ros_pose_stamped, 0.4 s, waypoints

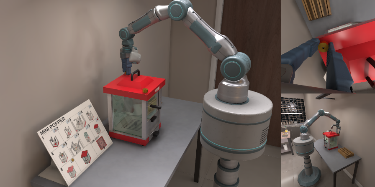R 689 77 362, 0 -1 -100, -94 33 0, 27. Base. Camera -487 1380 959, 59 -71 -39, -77 -64 0
pose: {position: {x: 0.6891, y: 0.0768, z: 0.3616}, orientation: {x: 0.577, y: -0.817, z: 0.003, w: 0.005}}
gripper: {position: 0.0268}
base: {forward: 0.0000, left: 0.0000, turn_left: 0.000}

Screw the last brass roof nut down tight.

pose: {position: {x: 0.6993, y: 0.0860, z: 0.3622}, orientation: {x: 0.125, y: -0.992, z: 0.001, w: 0.002}}
gripper: {position: 0.0002}
base: {forward: 0.0000, left: 0.0002, turn_left: 0.000}
